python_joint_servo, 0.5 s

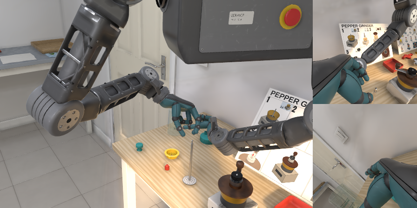R joints -27 0 -25 82 46 34 34, 377 -50 89, 76 61 -24, 63 -78 1, 96, tips 15 -12 123, 21 106 124, 4 106 125, -13 107 122. L joints -9 36 -39 120 70 -76 -27, 155 47 181, -60 -10 -79, -15 99 0, 28, tips 15 -25 125, 23 -68 125, 6 -68 125, -10 -40 66. Torso joints 619. Base. Camera -594 312 635, 89 -19 -41, -20 -98 1
right.servo_j([-0.466, 0.007, -0.444, 1.439, 0.798, 0.590, 0.588])
right.gripper.move(0.096)
right.move_thumb(0.015, -0.012, 0.123)
right.move_index(0.021, 0.106, 0.124)
right.move_middle(0.004, 0.106, 0.125)
right.move_ring(-0.013, 0.107, 0.122)
left.servo_j([-0.149, 0.623, -0.680, 2.103, 1.230, -1.334, -0.475])
left.gripper.move(0.028)
left.move_thumb(0.015, -0.025, 0.125)
left.move_index(0.023, -0.068, 0.125)
left.move_middle(0.006, -0.068, 0.125)
left.move_ring(-0.010, -0.040, 0.066)
torso.move(0.619)
base.move(0.000, 0.000, 0.000)

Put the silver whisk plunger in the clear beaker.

left.servo_j([-0.203, 0.621, -0.717, 2.062, 1.185, -1.266, -0.530])
left.move_index(0.023, -0.069, 0.125)
